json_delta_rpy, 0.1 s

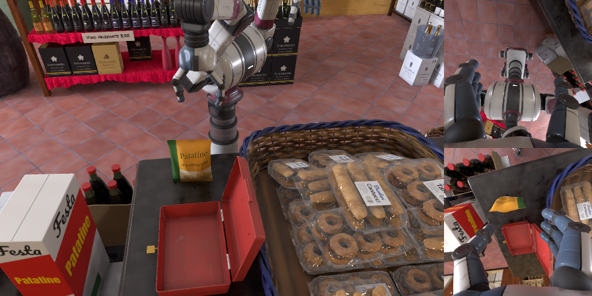R 375 -523 307, 0 0 -100, 79 61 0, 82, tips 0 -51 145, 23 49 147, 0 49 147, -23 48 147. L 390 -6 399, 0 0 -100, 0 -100 0, 126, tips 0 76 145, 23 -74 147, 0 -74 147, -23 -74 147. Camera 907 -1079 747, -49 60 -63, 78 63 -1

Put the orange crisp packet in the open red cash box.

{"right": {"position": {"x": -0.8, "y": -1.3, "z": -3.6}, "rotation": {"roll": 0.1, "pitch": -0.1, "yaw": -4.2}, "thumb": {"thumb_x": 0.0, "thumb_y": 1.0, "thumb_z": 0.1}}}
